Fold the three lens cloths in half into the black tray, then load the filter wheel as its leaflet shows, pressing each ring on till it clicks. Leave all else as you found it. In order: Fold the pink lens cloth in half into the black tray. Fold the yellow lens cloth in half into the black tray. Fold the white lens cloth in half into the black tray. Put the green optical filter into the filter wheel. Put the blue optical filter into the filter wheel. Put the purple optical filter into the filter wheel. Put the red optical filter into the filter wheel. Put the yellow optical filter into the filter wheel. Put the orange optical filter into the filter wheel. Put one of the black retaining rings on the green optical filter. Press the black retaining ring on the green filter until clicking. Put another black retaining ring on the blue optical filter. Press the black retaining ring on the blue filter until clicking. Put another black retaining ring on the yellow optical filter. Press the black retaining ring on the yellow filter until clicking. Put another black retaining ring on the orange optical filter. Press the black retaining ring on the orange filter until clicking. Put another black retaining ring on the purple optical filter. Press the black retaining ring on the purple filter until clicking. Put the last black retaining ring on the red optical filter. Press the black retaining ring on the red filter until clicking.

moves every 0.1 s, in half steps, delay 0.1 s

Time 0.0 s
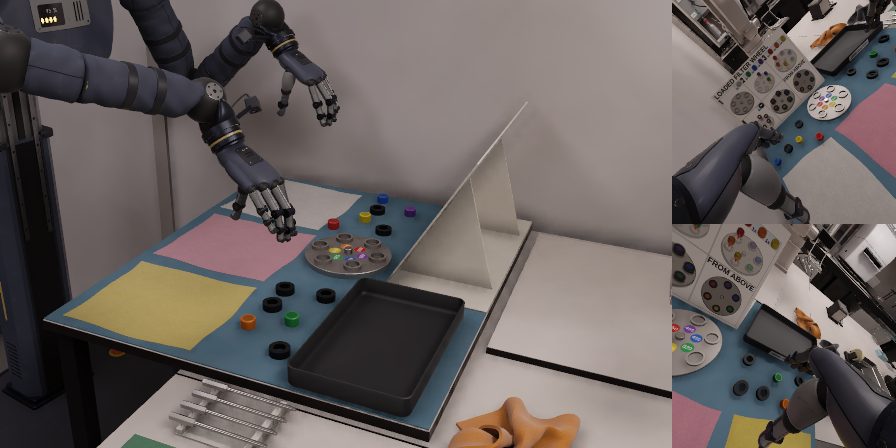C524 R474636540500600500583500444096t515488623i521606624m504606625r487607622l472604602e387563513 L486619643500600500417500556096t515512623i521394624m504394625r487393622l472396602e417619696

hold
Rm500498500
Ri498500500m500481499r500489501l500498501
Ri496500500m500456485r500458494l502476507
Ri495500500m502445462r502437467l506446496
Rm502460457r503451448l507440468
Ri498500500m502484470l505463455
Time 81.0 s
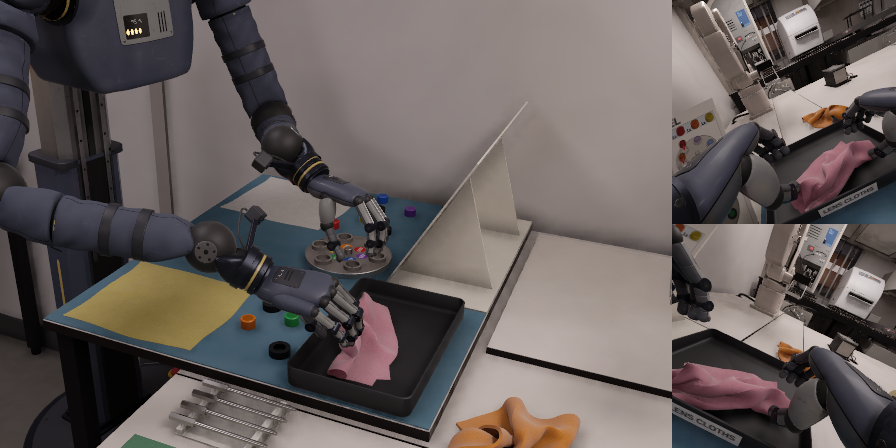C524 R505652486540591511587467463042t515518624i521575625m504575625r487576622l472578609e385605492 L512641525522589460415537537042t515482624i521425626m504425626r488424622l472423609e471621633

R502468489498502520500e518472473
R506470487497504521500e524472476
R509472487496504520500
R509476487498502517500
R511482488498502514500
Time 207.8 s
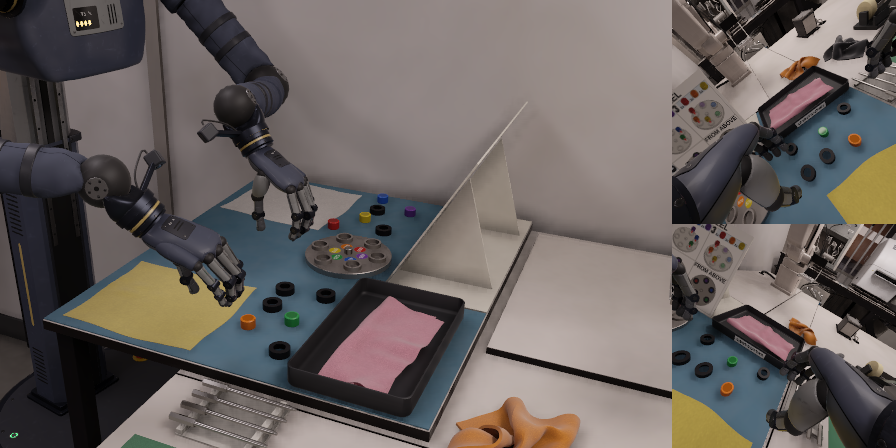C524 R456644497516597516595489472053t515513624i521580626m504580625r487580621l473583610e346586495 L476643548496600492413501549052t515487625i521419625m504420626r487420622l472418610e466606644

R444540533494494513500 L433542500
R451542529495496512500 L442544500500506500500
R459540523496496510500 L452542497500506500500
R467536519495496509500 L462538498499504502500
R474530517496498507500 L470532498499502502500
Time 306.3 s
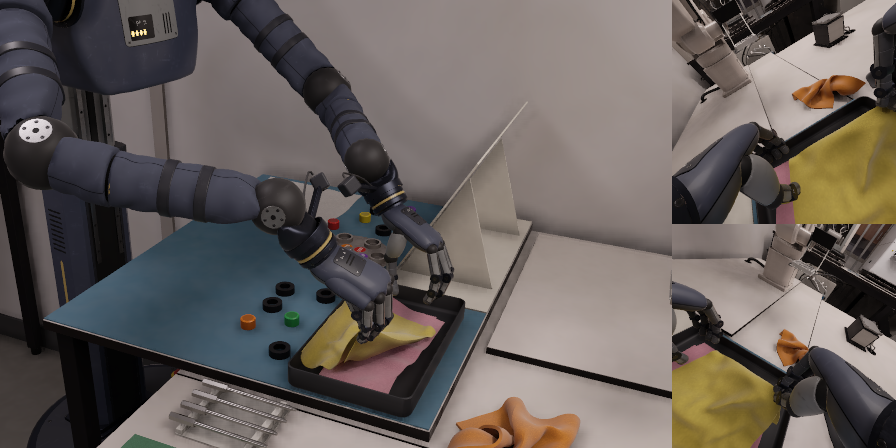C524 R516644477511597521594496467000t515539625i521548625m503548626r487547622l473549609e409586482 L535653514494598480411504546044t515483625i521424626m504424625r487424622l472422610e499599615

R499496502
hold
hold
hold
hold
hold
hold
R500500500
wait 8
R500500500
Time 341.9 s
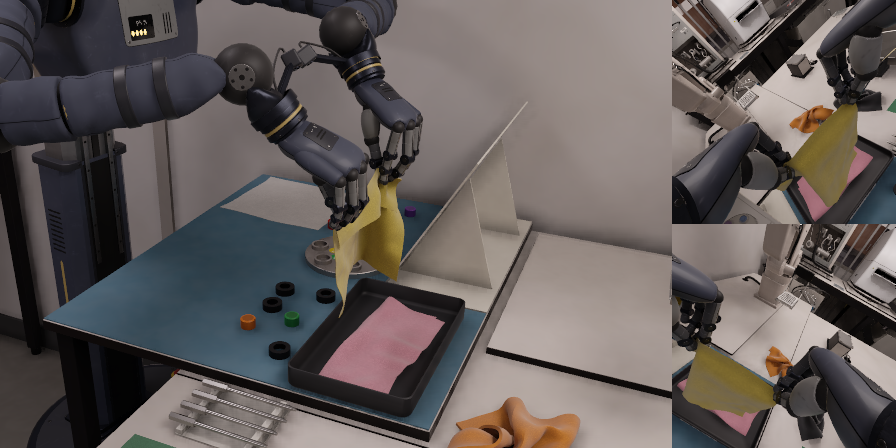C524 R506603478511597520594496465000t516540624i521548625m504549627r487547622l473549609e399571471 L522603514499600493426504568000t515461626i522449626m504450625r487453622l472451609e520557614

hold
hold
R496500505 L498502506
R494502510502500501500 L495502512503498500500
R491502513502498501500 L494504516504498498500
R490502515 L493502517505498497500
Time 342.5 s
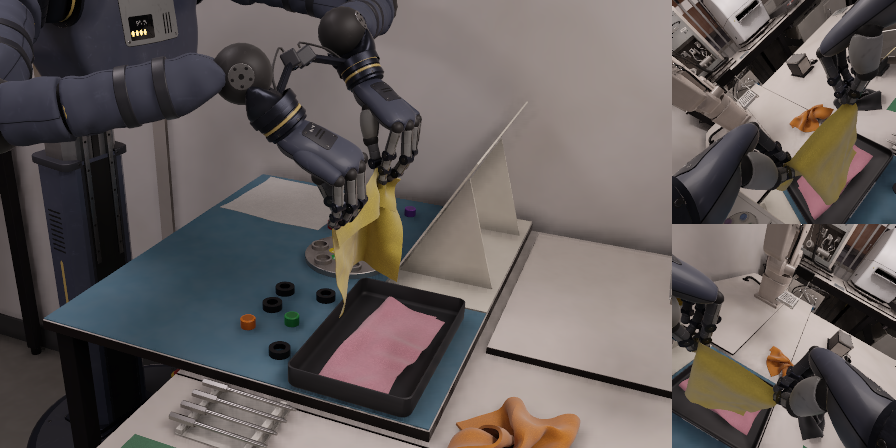C524 R506603480511597521594497465000t516540624i521548625m504549627r487547622l473549609e398571471 L521603515499600494426503567000t515461626i522449626m504450625r487453622l472451609e520557614

R487502521503498500500 L491504522505500497500
R486504525503498500500 L489504525505500497500
R483504528503496500500 L488508529507498495500
R481504534503494500500 L485508532508496494500
R480504538504494501500 L482508535510498495500
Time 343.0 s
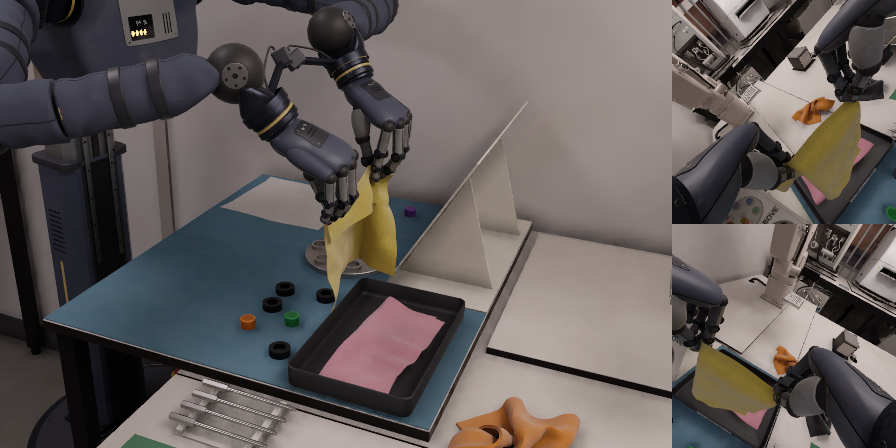C524 R502604487511597523595497469000t516540624i521548625m504549627r487547622l473549609e395572471 L518605522503600500425502566000t515461626i522449626m504450625r487453622l472451609e521557617

R477504541504496501500 L480508538510498495500
R476506545506496500500 L479510542511496494500
R473506548506494500500 L479510545512496492500
R473506548506492500500 L479510545512496492500e503494508
R476504548504494501500 L479510542511496494500e502494504
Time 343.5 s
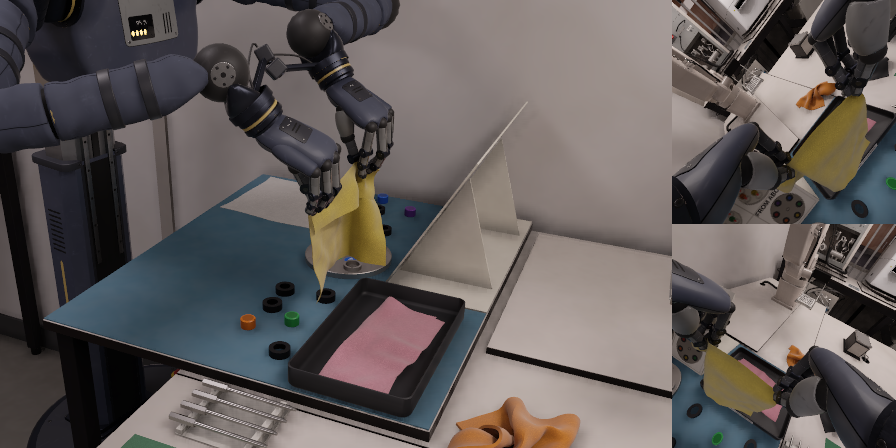C524 R496606498509596528596498473000t516540624i521549625m504549626r487547622l473549609e390574471 L513607532509599509423501564000t515461626i522449626m504450625r487453622l472451609e521557619

R478504547504494501500 L480510541511498494500e502494504
R477506544506494500500t500509497i499494498 L481510539511498494500
R479506542506494500500t500506498i499496498m501496498 L481510537509496492500
R481504537504496501500t500505498 L482508532508496494500
R482504532504496501500 L486506528508498497500
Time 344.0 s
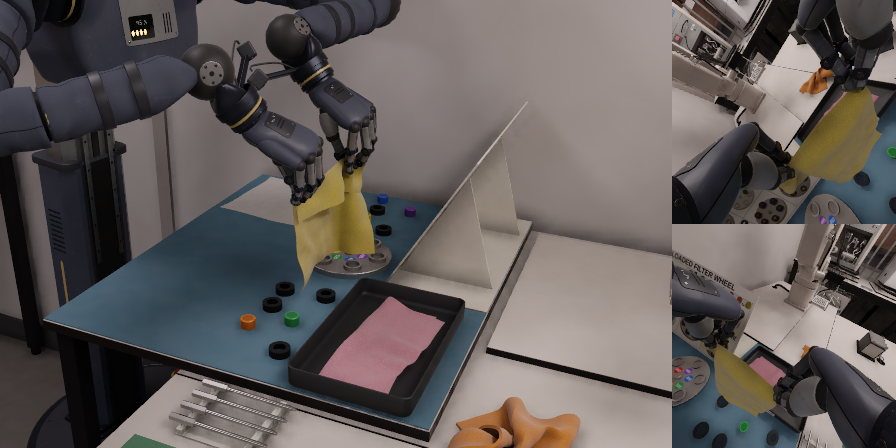C524 R490607510508594532597499478000t515539625i521548625m504548626r487547622l473549609e388576471 L508610543515597518421501561000t515461626i522449626m504450625r487453622l472451609e522557620

R486502528503496500500t500507498 L489506525508498497500
R490502523503496500500 L489506522505498497500
R490502520 L490504518505498497500
R491502516502498501500 L492504515
R492502512502498501500 L494504510504500498500
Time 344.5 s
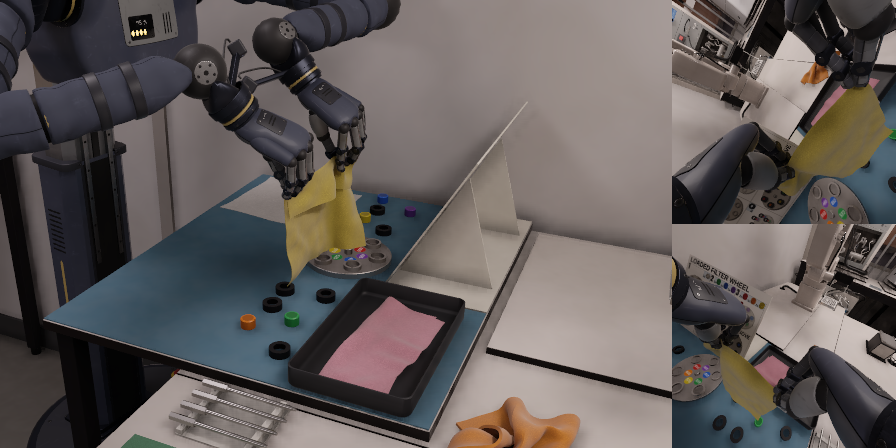C524 R487608517507594535598500480000t515537625i520546624m504547626r487547622l473549609e387577472 L505611550518595524420500560000t515461626i522449626m504450625r487453622l472451609e522558620

R496500507m500498499 L496502507
hold
hold
hold
hold
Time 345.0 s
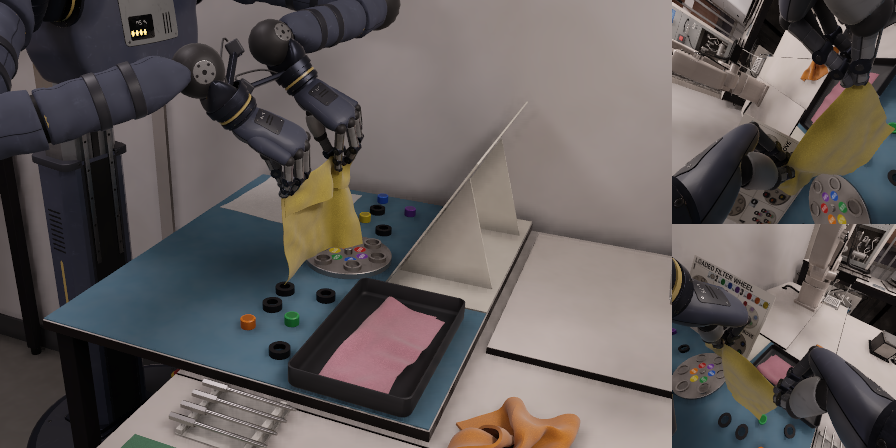C524 R486608518506593535598501481000t515537625i520546624m504547626r487547622l473549609e387577472 L505612551518595525420500560000t515461626i522449626m504450625r487453622l472451609e522558620

hold
hold
hold
hold
hold
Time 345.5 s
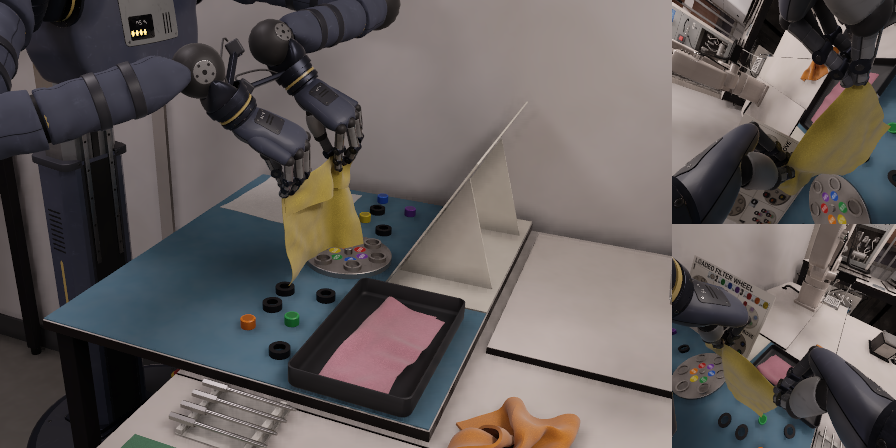C524 R486608518506593535598501481000t515537625i520546624m504547626r487547622l473549609e387577472 L505612550518595525420500560000t515461626i522449626m504450625r487453622l472451609e522558620

hold
B499500500
B493500500
R499500502 B483500500
B471500500
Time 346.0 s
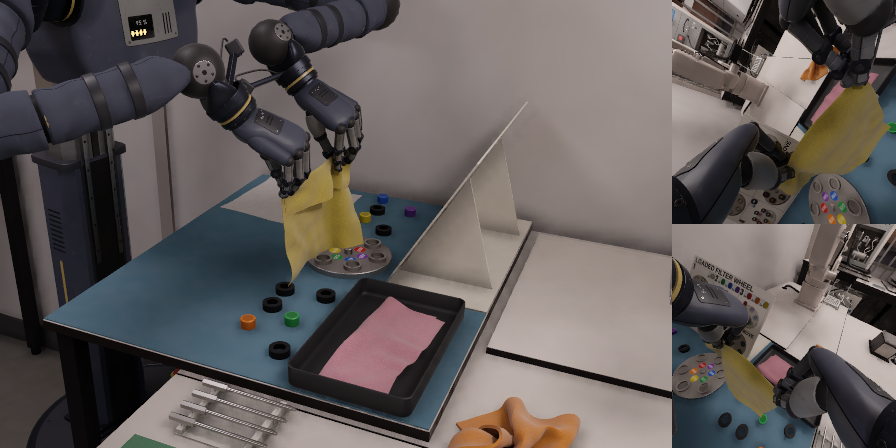C524 R485608518506593535598501481000t515537625i520546624m504547626r487547622l473549609e384577473 L504612551518595525420499560000t515461626i522449626m504450625r487453622l472451609e519558622

B461500500
B452500500
B445500500
B439500499
B435500499
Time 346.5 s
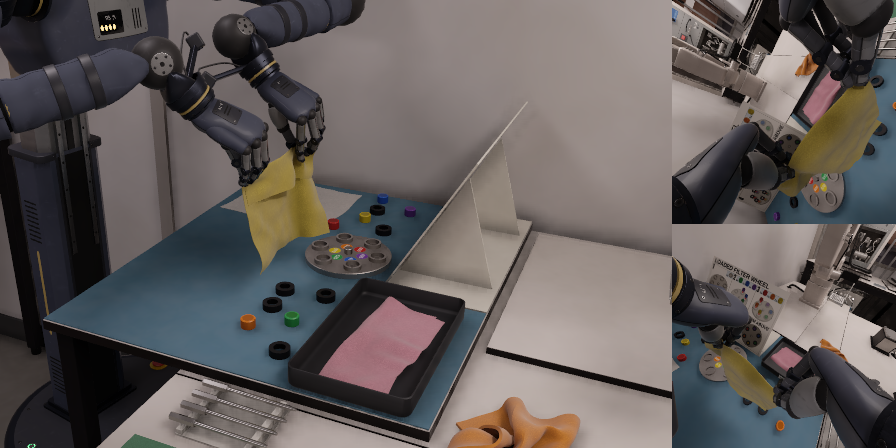C524 R465608532506593535598501481000t515537625i520546624m504547626r487547622l473549609e362577488 L483612565518595525420499560000t515461626i522449626m504450625r487453622l472451609e497558636

L499498502 B432500500
B431500500
B432500500
B436500500
B441500500
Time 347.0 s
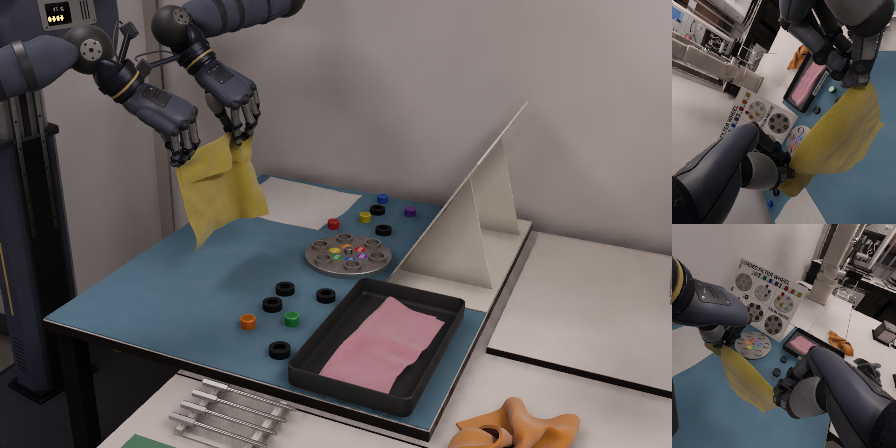C524 R434608553506593535598501481000t515537625i520546624m504547626r487547622l473549609e333577508 L453611585518595525420500560000t515461626i522449626m504450625r487453622l472451609e467558656

B448500500
B456500500
B466500500
B476500500
B487500500
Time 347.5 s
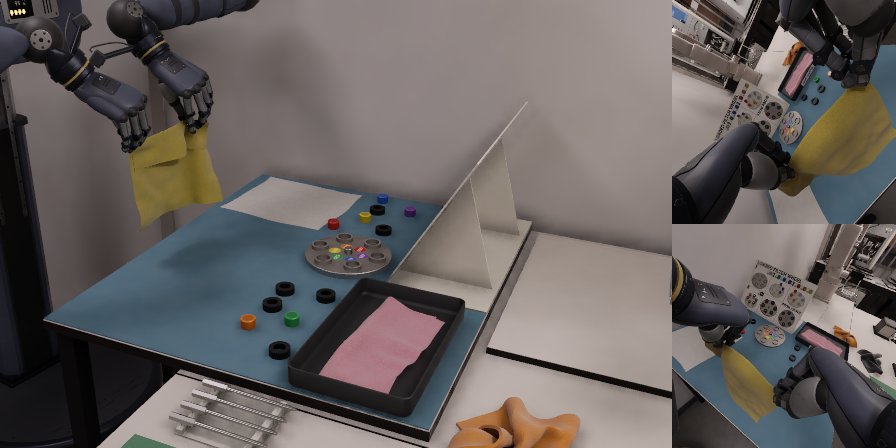C524 R414607566506593535598500481000t515537625i520546624m504547626r487547622l473549609e315577520 L433611599519595525420500560000t515461626i522449626m504450625r487453622l472451609e450558668

hold
hold
hold
hold
hold
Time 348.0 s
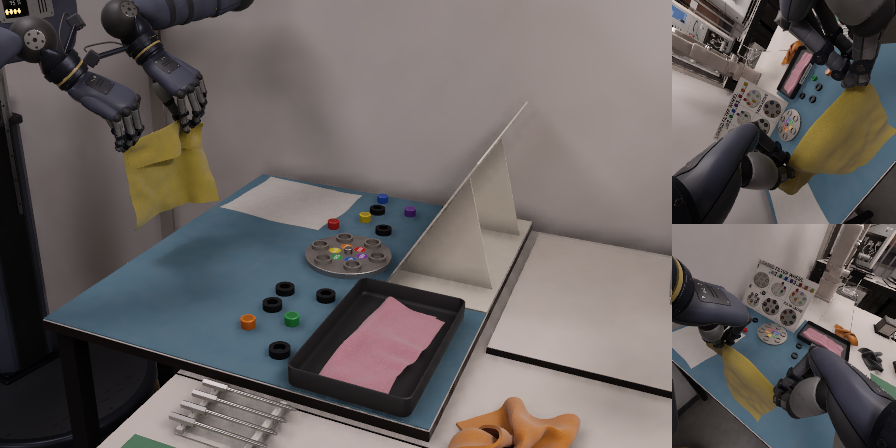C524 R413608567506593535598501481000t515537625i520546624m504547626r487547622l473549609e314577521 L432612599518595525420499560000t515461626i522449626m504450625r487453622l472451609e449558669

hold
hold
hold
hold
hold
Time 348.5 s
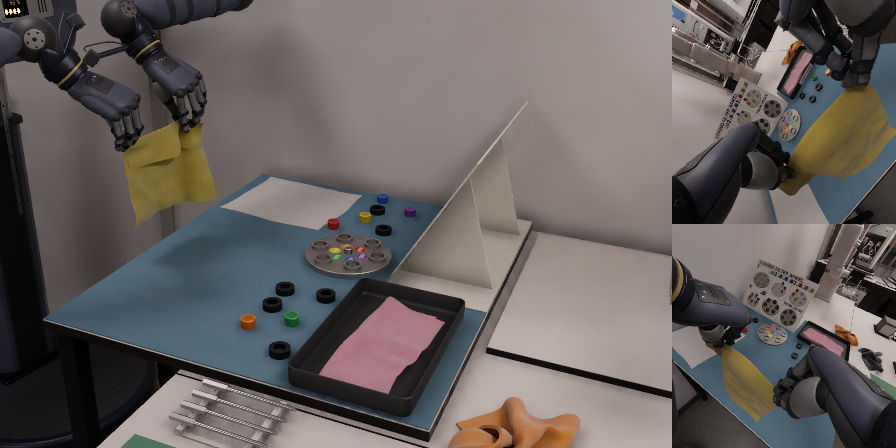C524 R413608567506593535598501481000t515537625i520546624m504547626r487547622l473549609e314577521 L432612599518595525420499560000t515461626i522449626m504450625r487453622l472451609e449558669

hold
hold
hold
hold
hold
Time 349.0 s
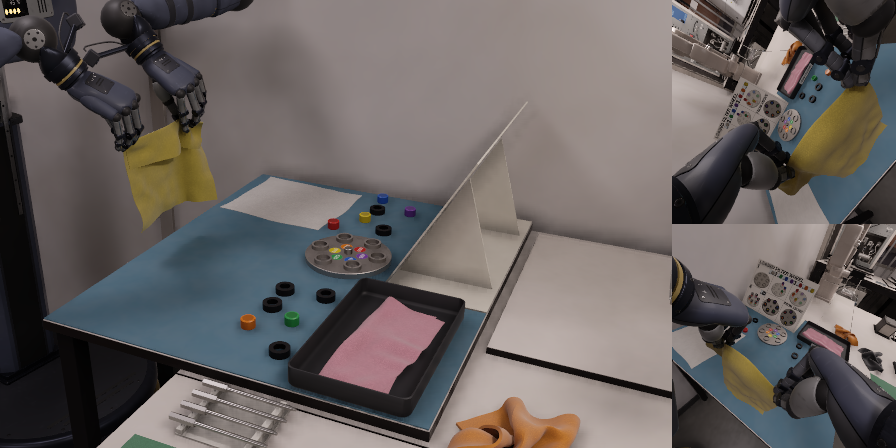C524 R413608567506593535598501481000t515537625i520546624m504547626r487547622l473549609e314577521 L432612599518595525420499560000t515461626i522449626m504450625r487453622l472451609e449558669

hold
hold
hold
hold
hold
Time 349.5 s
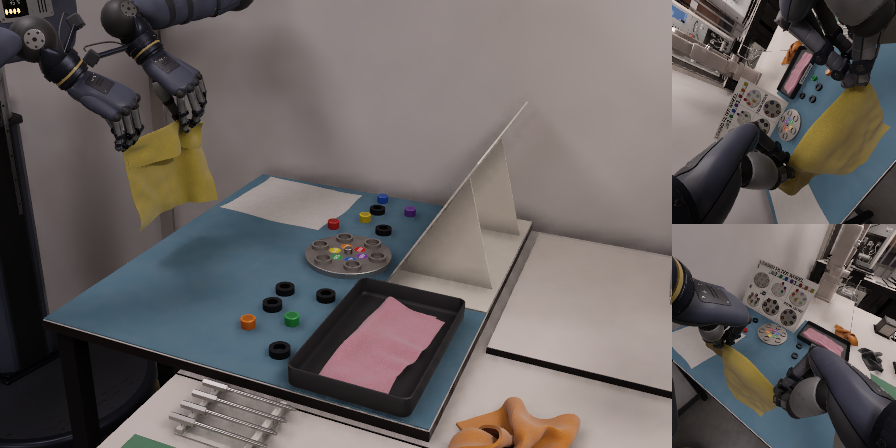C524 R413608567506593535598501481000t515537625i520546624m504547626r487547622l473549609e314577521 L432612599518595525420500560000t515461626i522449626m504450625r487453622l472451609e449558669

hold
hold
hold
hold
hold
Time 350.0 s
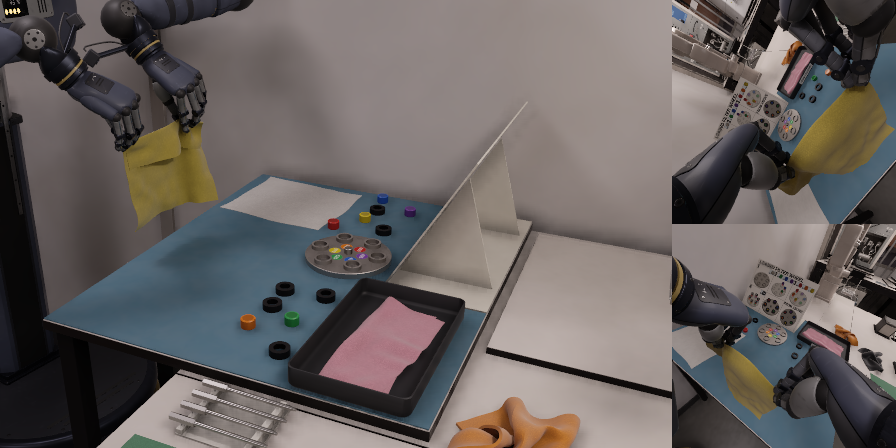C524 R413608567506593535598501481000t515537625i520546624m504547626r487547622l473549609e314577521 L432612599518595525420500560000t515461626i522449626m504450625r487453622l472451609e449558669

hold
hold
R502502504 L500504503
R503506505 L503508505
R505508507 L505510507
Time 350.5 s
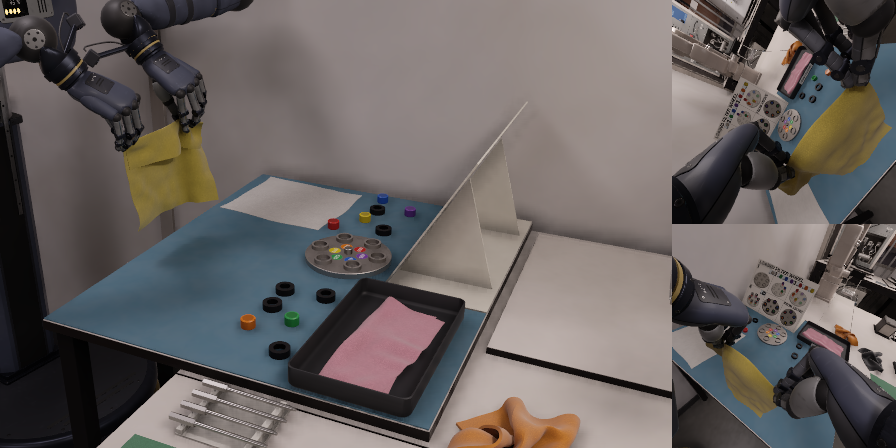C524 R413608567506593535598501481000t515537625i520546624m504547626r487547622l473549609e314578521 L432612600518595525420499560000t515461626i522449626m504450625r487453622l472451609e449558670

R505508507 L505510507
R505508507500502500500 L505510507
R505508507 L505510504
R505508507 L505512504
R505510507 L506514505500498500500
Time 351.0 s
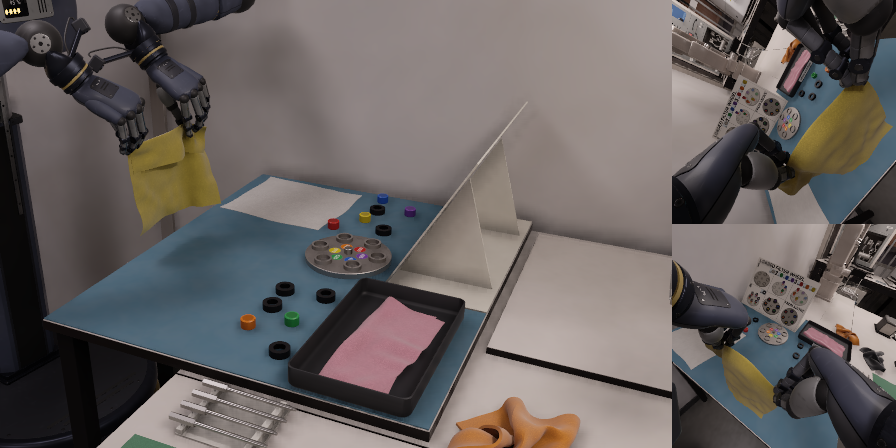C524 R415610569506593535598501480000t515537625i520546624m504547626r487547622l473549609e316579522 L433615601518595525420500560000t515461626i522449626m504450625r487453622l472451609e449559671

R505512507 L505514507
R506512505 L506514505
R506514505498502499500 L506516505
R506516505 L506518505
R505516504501502498500 L505520504498498499500
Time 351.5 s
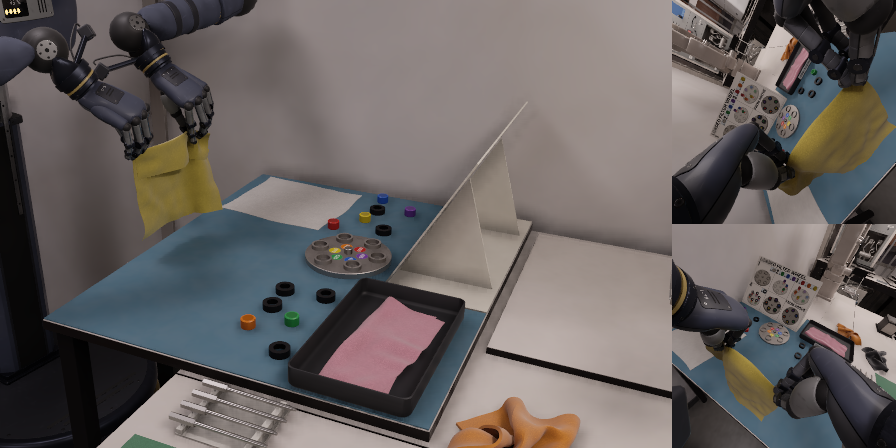C524 R416614570507594535598500479000t515537625i520546624m504547626r487547622l473549609e317582523 L435619603518595525419499559000t515461626i522449626m504450625r487453622l472451609e449562673

R506518502 L506520502
R504520501 L506522500
R506522500 L504524498
R505524497500502500500 L505526497
R505528494 L505528494e497508495
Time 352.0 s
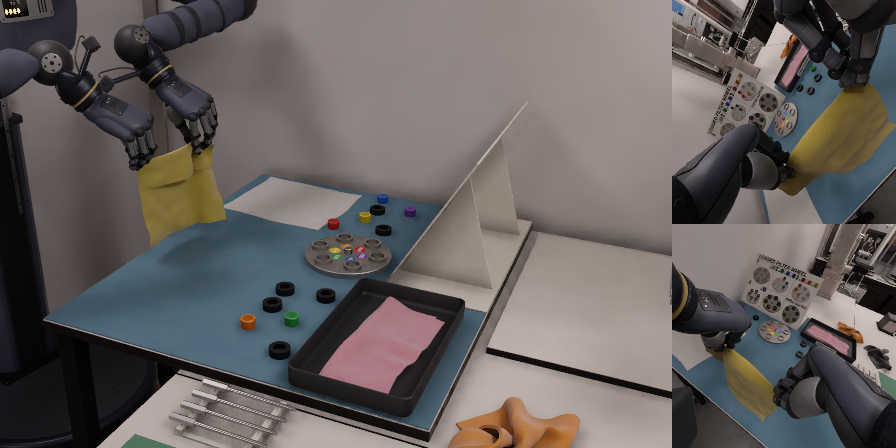C524 R418619571508593535598500479000t514537625i520546624m504547626r487547622l473549609e317584524 L437625603518595525419500558000t515461626i522449626m504450625r487453622l472451609e448565674

R505528491i500499500 L505528491e497506492
R508526488 L508526488
R510522482 L510522482
R513516477 L515516476
R518512470 L516512469
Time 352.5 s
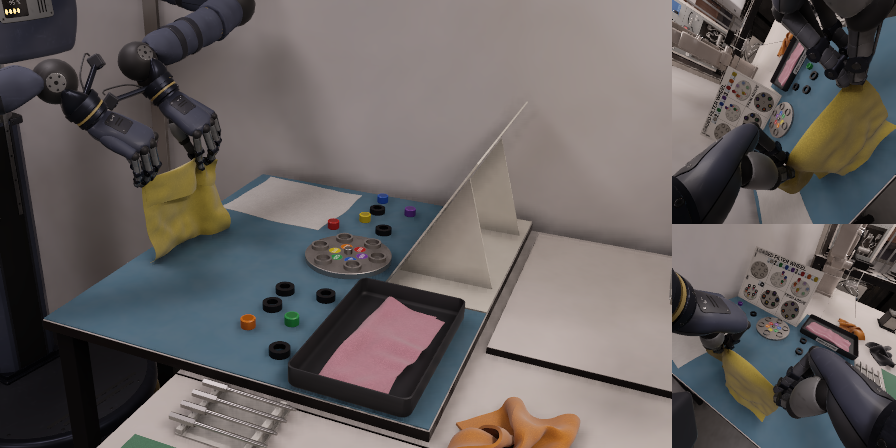C524 R420626567508593535598500478000t514538625i521548625m504548626r487547622l473549609e317586525 L439632599518595525419500558000t515461626i522449626m504450625r487453622l472451609e447567671

R519512466 L518512468
R518514468 L518514468
R519516469 L518516470
R519520472 L519518472
R521522473498500499500 L521520473
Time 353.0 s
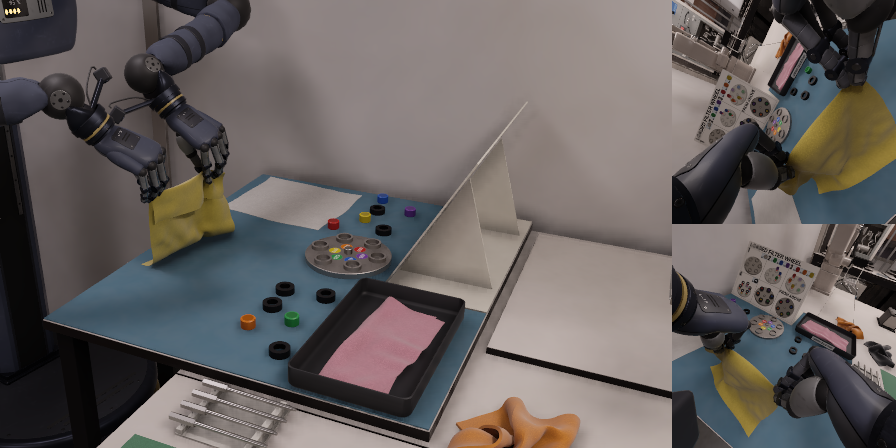C524 R425630559508593535598500478000t514538625i521548625m504548626r487547622l473549609e320586526 L444636591518595525419500558000t515461626i522449626m504450625r487453622l472451609e445569665

R521522476 L522522474
R521522476 L521524476e492504482
R521524476 L521524479
R521526479i500496499m500498499 L523522480
R523526480t502508498 L521524482
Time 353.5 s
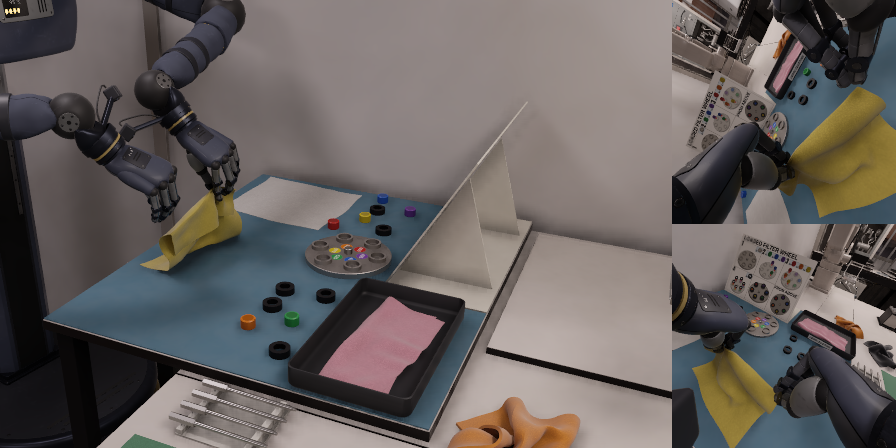C524 R431636552508593535598500478000t514539624i521548625m504547626r487547622l473549609e324587528 L450642584518595525419500558000t515461626i522449626m504450625r487453622l472451609e442571661

R521526482t502509497i500495498 L521524482
R523526483t501507498i499499499m500502499r500504500l500504500 L521524482
R520526483 L521522482
R520524483t502509497i499497498m500500498 L520520483
R522524484t502506498i500497499m500499499 L520520486497502500500
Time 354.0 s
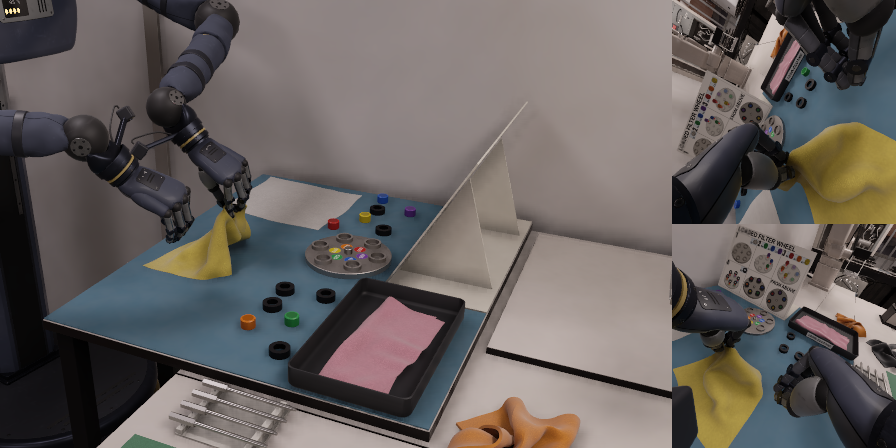C524 R437644547508593535598500478000t514541624i521550625m504549625r487551622l473553609e330589531 L456649579518595525419500558000t515461626i522449626m504450625r487453622l472451609e440574657

R520522486499500502500t501503499i500498499m500500499 L520520486495502503500
R520522486497500500500 L519518487495502503500
R518520486497500500500 L519518487495502503500
R516520488m500499500 L518516489495504503500
R516518488497500500500 L518514489
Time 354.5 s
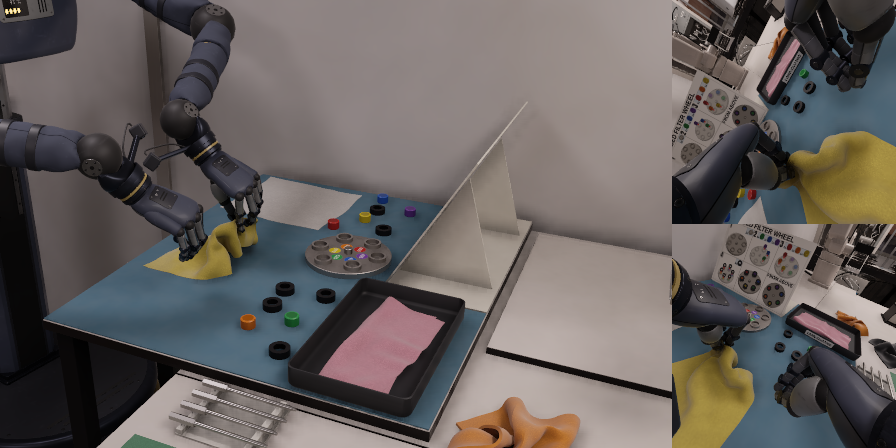C524 R442649544507594534598500479000t514541624i521551625m504550624r487551622l473553609e336591534 L461654576516596521420500560000t515461626i522449626m504450625r487453622l472451609e438577656

R516518490 L516514490496502502500
R515516489497502500500 L515514489495502503500e497500492
R514516491 L514512491
R514514491 L514510491497502503500
R512512492 L512510492497502503500
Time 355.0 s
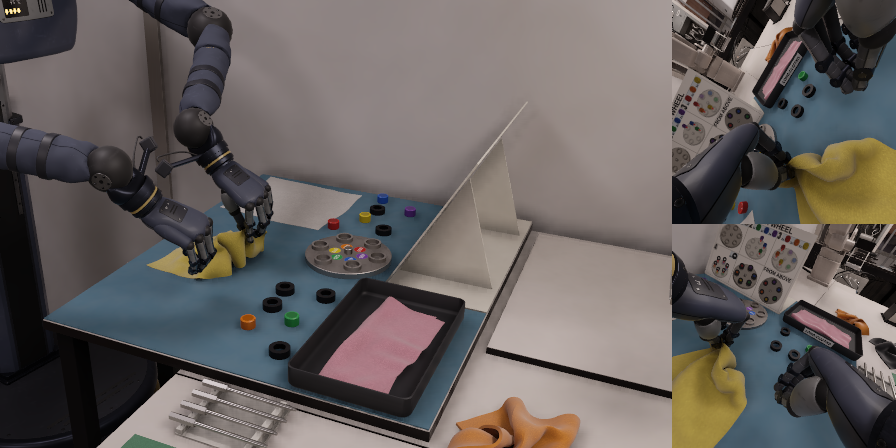C524 R446654541507594532598500478000t514541624i521551625m504550625r487551622l473553609e342591538 L465657573514597518421500561000t515461626i522449626m504450625r487453622l472451609e436578654

R511512491497500500500 L511508494496502502500
R511512494 L510508495496502502500
R510510495497500500500 L510508495496502502500
R510508495497500500500 L511508494496502502500
R508508494i500498500 L510506495496504502500
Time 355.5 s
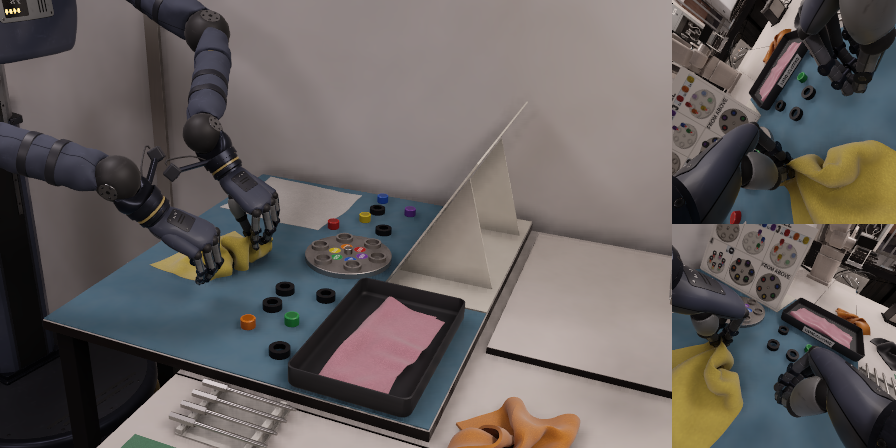C524 R449657539507595531598500478000t514541624i521551625m504550625r487551622l473553609e346591540 L468660571512598514422500563000t515461626i522449626m504450625r487453622l472451609e435579653

R508508494497500500500 L508504494497504503500
R507508495i500497499 L508504497497502503500
R507508498497500500500 L507506495497502503500
R507508495 L507506498496500502500
R505506497499500502500 L504504495496502502500
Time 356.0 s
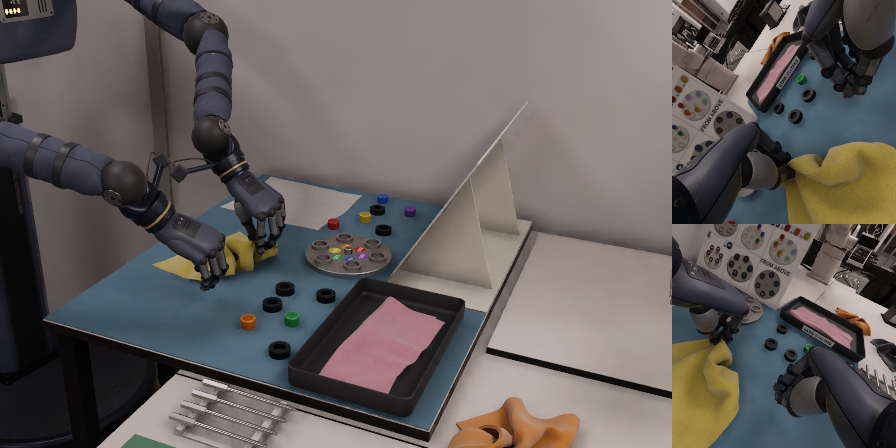C524 R451659538507595529598500478000t514541624i521551625m504550625r487551622l473553609e349591543 L470661569510599512424500565000t515461626i522449626m504450625r487453622l472451609e435580653

R504502498
R501500498
L500500500
hold
hold
Le496516505
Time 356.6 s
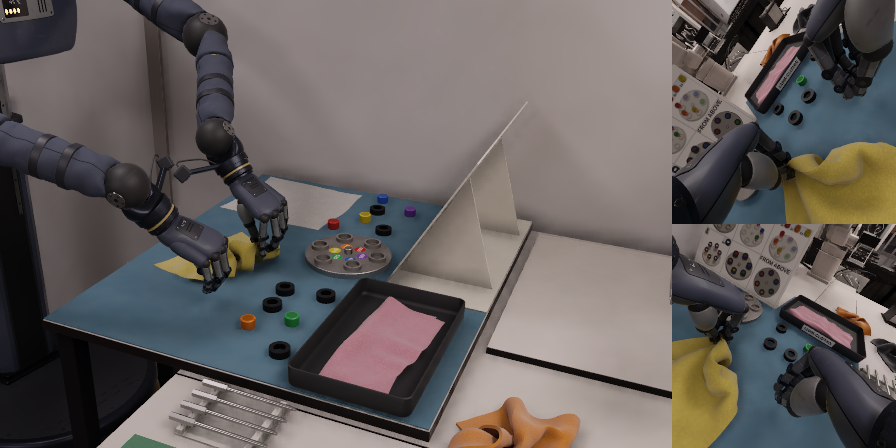C524 R452660537506596529598500478000t514541624i522551625m504550625r487551622l473553609e351591543 L471662569510599510424501565000t515461626i522449626m504450625r487453622l472451609e435580653

L498500499e488532511
Le482540511
Le481538510
Le478538507
L500500500500500500500e476538506
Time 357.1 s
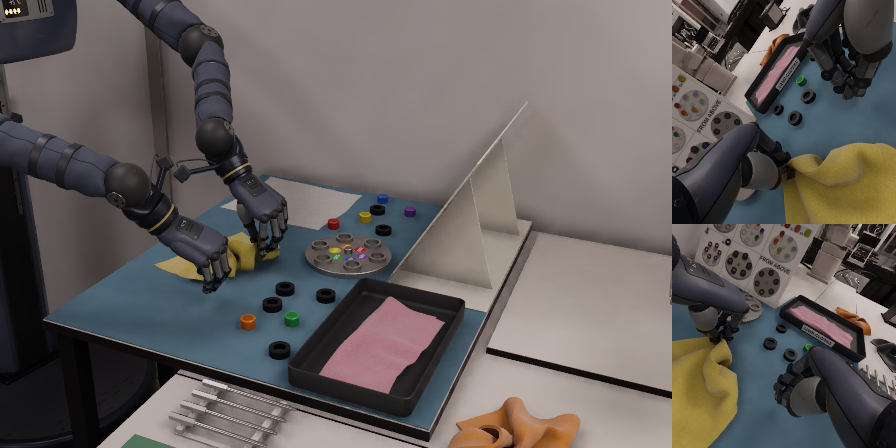C524 R452660537506596529598500478000t514541624i522551625m504550625r487551622l473553609e350591543 L470662569509599510424500565000t515461626i522449626m504450625r487453622l472451609e430590655

Le473538503
Le470536501
Le469532499
L499500502e467530495
Ri499497499 Le466530494
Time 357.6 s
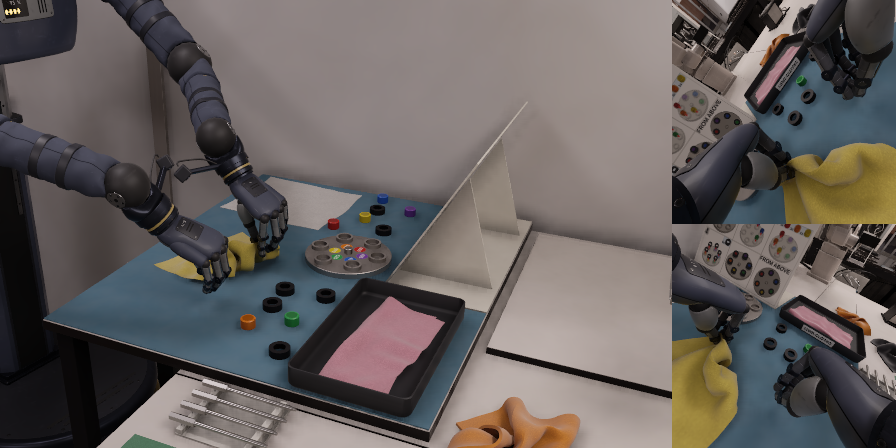C524 R452660537506596529598500478000t514541624i522551625m504550625r487551622l473553609e350591543 L470662569509599510424500565000t515461626i522449626m504450625r487453622l472451609e422599655

Le464528490
Le462526488
Ri500498499 Le461522484
Le461518481
hold
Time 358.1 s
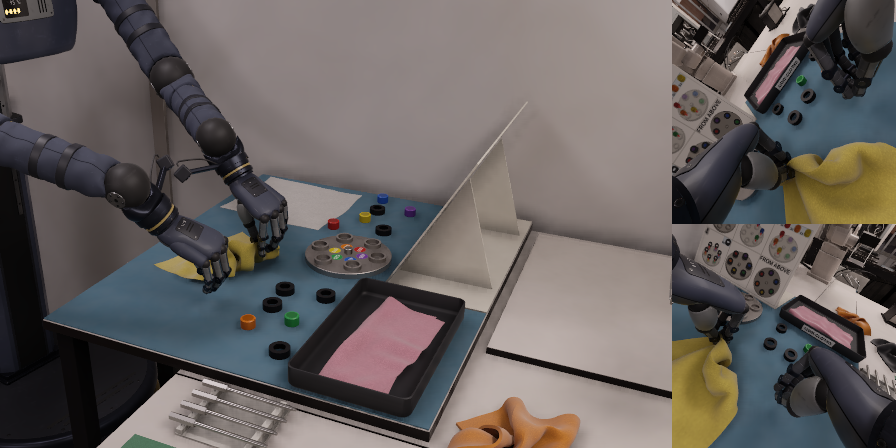C524 R452660537506596529598500478000t514541624i521551625m504550625r487551622l473553609e350591543 L470662569509599510424500565000t515461626i522449626m504450625r487453622l472451609e412605652

Le487506494
hold
L500500500
hold
Ri499497499
Rt501497500i500503501m500506501r500506501l498505501 Lt500493497i499502499m499496500r499493501l498494501
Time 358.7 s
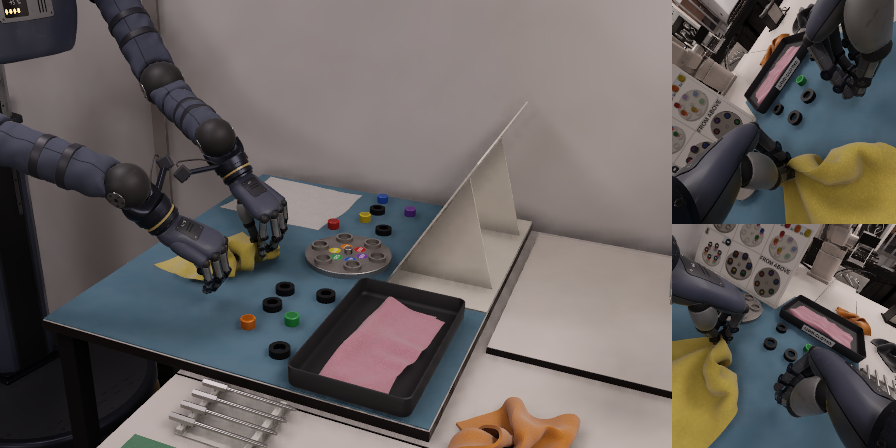C524 R452660537506596529598500478000t514541624i521551625m504550625r487551622l473553609e350591543 L470662569509599510424500565000t515461626i522449626m504450625r487453622l472450610e411606651

Rt501482502i501518502m500515502r500515501l497517502 Lt500512500i500482503m499484501r499482502l497480503
Rt501473501i501528501m500532501r500526501l499527501 Lt500526500i500471501m500468501r498468501l500467500
Rt500473500i500527500m500525500r500526499l500522500 Lt500530499i499470500m500474500r500474500l501473499
Ri499517498m500514499l501514499 Lt500520499i499482498r502486498
Rm500507499r500509499l502509498 Li499491498m500493499r502491498l502493498
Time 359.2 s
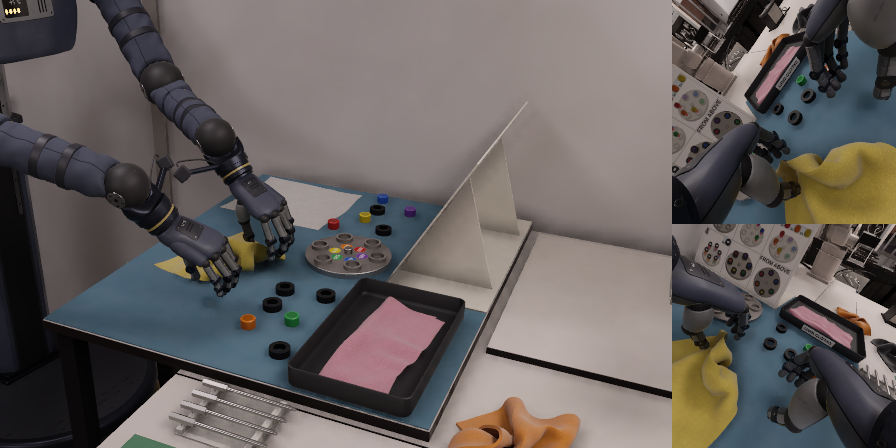C524 R452660537506596529598500478054t515512625i521582626m504580626r487581622l471581611e350591543 L471662569509599510424500565054t515489625i521419627m504420626r486421623l471417610e411605651

hold
Rl501503499 Li500498499
Ll500499500
hold
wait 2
R499494502 L500492500
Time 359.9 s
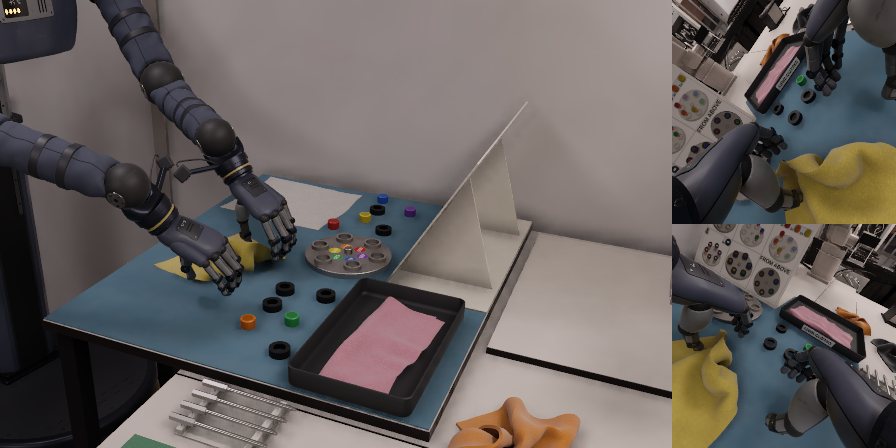C524 R452660537506596529598500478060t515509624i521584625m504585625r487585622l473587609e350591543 L471662569509599510424500565061t515491625i521416626m504416625r487415621l472413609e411605651

R497488500497500500500 L499482502499500502500e511498509
R494482500 L500474503499502502500e519496514
R493480502497502500500e483488477 L500468503499502502500e518498516
R490476505497502500500 L499462504497502503500
R486472504496502502500 L499456504496504505500
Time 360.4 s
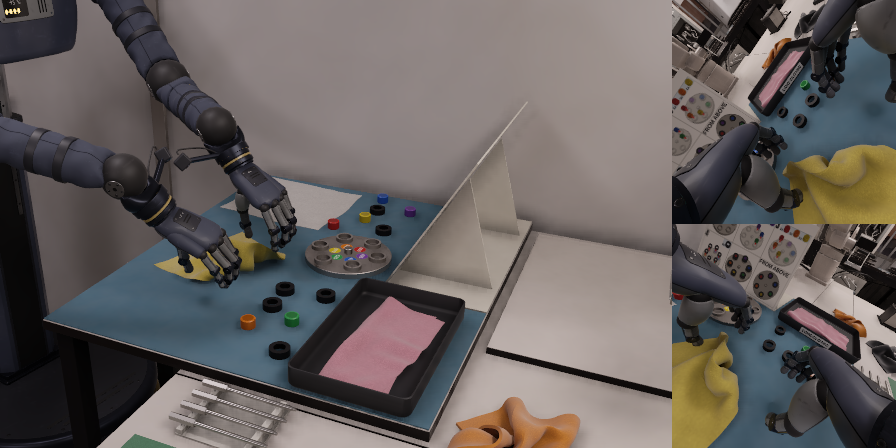C524 R450655537506596526597500477060t515509624i521584625m504585625r487585622l473587609e347589539 L470654569508599508425501566061t515491625i521416626m504416625r487415621l472413609e414605654

R481472510496502502500 L499456507496504505500
R480472514493504502500 L499462510496504505500
R477480520492504503500 L495476514496510505500
R476488524490506502500 L493488520496514505500
R475496531490506502500 L491494529498518506500e513508543
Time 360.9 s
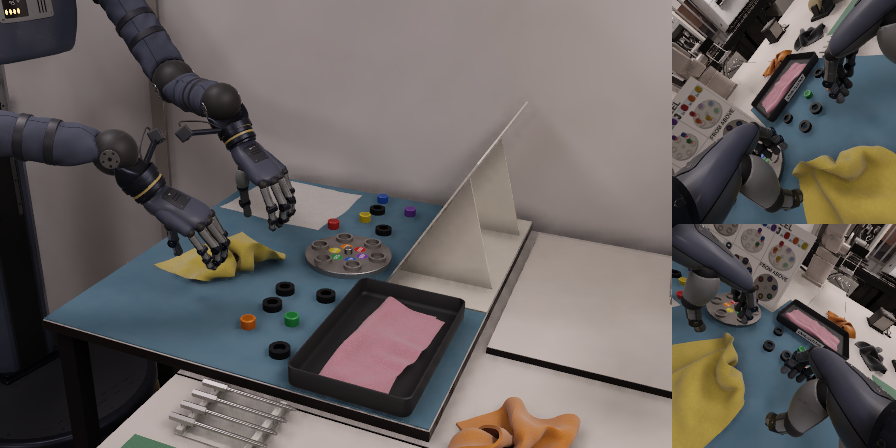C524 R445650541506598519596500473060t515509624i521584625m504585625r487585622l473587609e339588533 L469647572505600505430500572061t515491625i521416626m504416625r487415621l472413609e416607660

R474498539490506505500 L487496533497518503500e522506554
R476498540490506505500 L483498538497518503500e519508557
R479496542492506503500 L480500538499516504500
R483498538493504502500 L484500534499514504500
R485500532493504502500 L485500529497510503500
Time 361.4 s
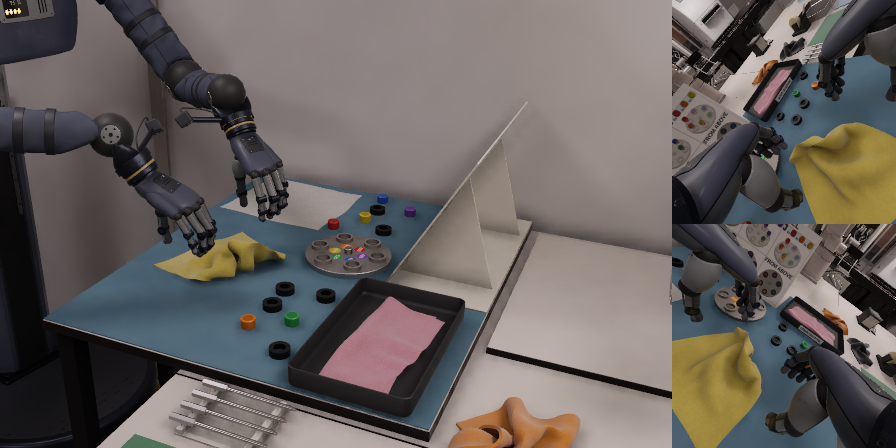C524 R438649551504599511595500468060t515509624i521584625m504585625r487585622l473587609e336590533 L465646582502600502442500582061t515491625i521416626m504416625r487415621l472413609e419609674

R488500526 L489500525499508502500
R489500522499502502500 L490500520499506502500
R494500513499502502500 L495500512499504502500
hold
L500500500
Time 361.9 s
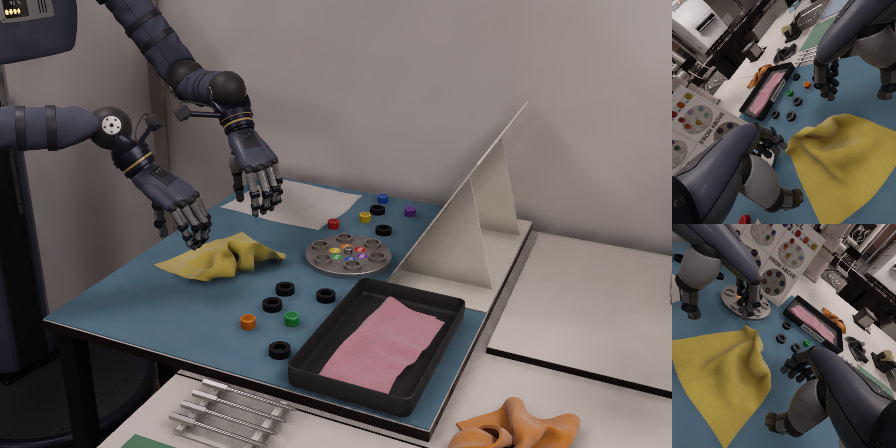C524 R436649556503600508594500466060t515509624i521584625m504585625r487585622l473587609e335592534 L463646586502600501446500584061t515491625i521416626m504416625r487415621l472413609e419611679

hold
Rt500502500i500499500m500498500r500499500l500498500 Lt500498500i500502500m500501500r500501500l500501500
R496500505t500505500i500497500 L498502506500502500500t500496500
R492502512497502500500t500501500i500499500m500499500 L494506510t500499500i500501500l500501500
R488506516497504500500 L492512515500504500500r500501500
R487508521497504500500 L490514518500506500500
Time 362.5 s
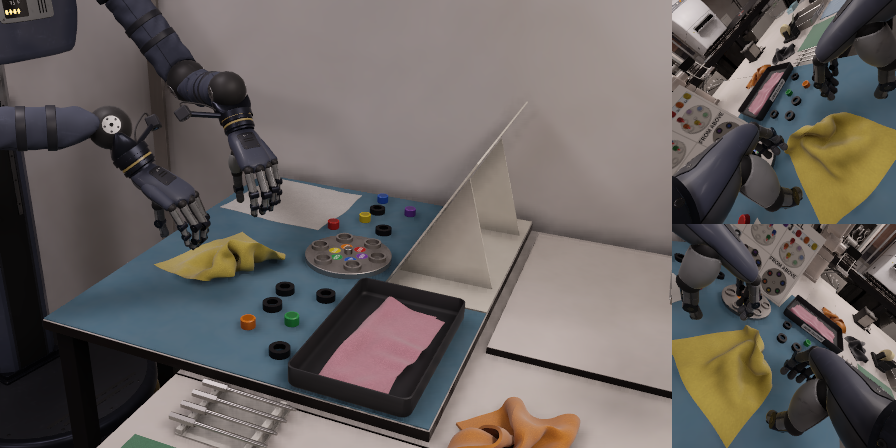C524 R435649557503600507594500465056t515512624i521582625m504583626r487584622l473585609e334593535 L462647587501600501447500585057t515489625i521417626m504417625r487416621l472414609e418611681

R485512524496506502500 L487518521500508500500
R482516527494508500500 L485522524499510502500
R481522528493510502500 L486528525497512500500
R482528527493510502500 L487534523497512500500
R488530519493510502500e504516517 L491538516499510502500
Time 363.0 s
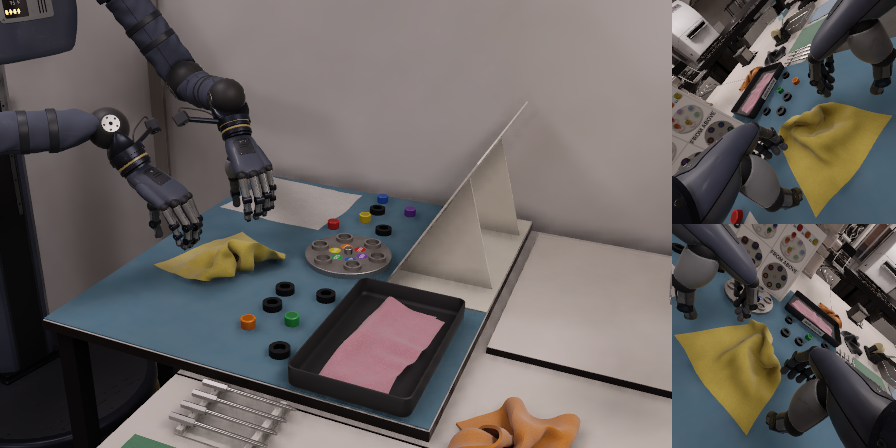C524 R431654563503600502591499459057t515511624i521583625m504583626r487584622l473585609e333598539 L458653593501600499455501589058t515490625i521417626m504417625r488416621l472414609e417613689

R494534510494508500500e505512515 L495540509499510502500
R499534502 L497538503
R500536500 L499536502
R500532500 L500530500
R499526502 L500526500
